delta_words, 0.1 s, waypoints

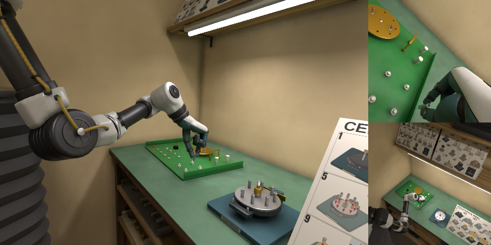R 45 236 676, 6 99 -13, 90 0 44, 0, tips 15 38 125, 17 56 126, 6 45 65, -10 42 58, -21 41 52. Base. Camera 323, 1 19 98, 100 -4 0

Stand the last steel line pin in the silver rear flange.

R right 31 up 5 near 48 tipnear 1 cw 10t503508498i501490497m500500500r500500500l501499501 B500500500
